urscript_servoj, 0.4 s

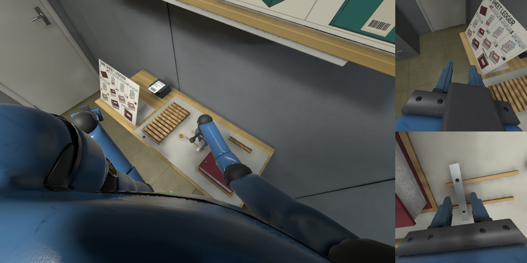R joints -37 31 51 0 -83 59, 504 103 49, 0 0 -100, 37 93 0, 40. L joints 55 0 135 0 -80 -15, 350 601 349, 47 67 -58, 70 -68 -21, 36. Torso joints 797. Base. Head 17 60. Camera 95 20 887, 48 14 -86, 29 -96 0
servoj([-0.6451, 0.5492, 0.8888, -0.0032, -1.4402, 1.0290]) # right
rq_move(146) # right
servoj([0.9621, 0.0023, 2.3573, 0.0044, -1.4031, -0.2662]) # left
rq_move(156) # left
set_torso([0.797])
set_base([0.000, 0.000, 0.0000])
set_head([0.2905, 1.0415])

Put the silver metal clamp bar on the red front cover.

servoj([-0.6451, 0.5703, 0.8013, -0.0034, -1.3733, 1.0294]) # right
set_base([0.000, 0.000, -0.0003])
